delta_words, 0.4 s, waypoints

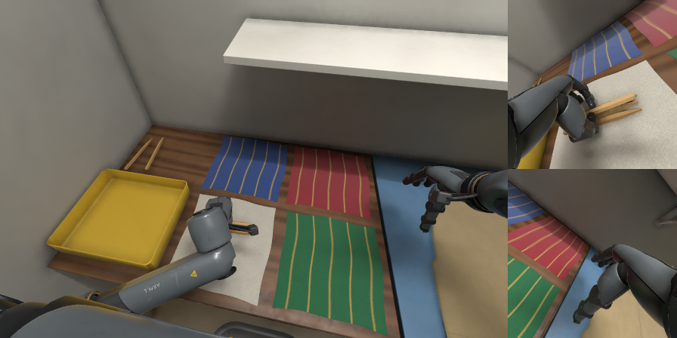R 370 442 268, 0 100 0, 21 0 98, 96, tips 17 -13 122, 29 106 123, 6 107 125, -18 107 121. L -79 614 302, 2 100 0, 10 -1 -99, 0, tips 17 -34 107, 25 -55 109, 6 -44 65, -13 -42 58. Base. Head 11 50. Camera 628, 0 77 64, 100 0 0

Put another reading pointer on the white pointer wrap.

R right 0 tipaway 0t500500500 L right 0 ccw 1 open 3t500503500i500497500m500500500r500501501
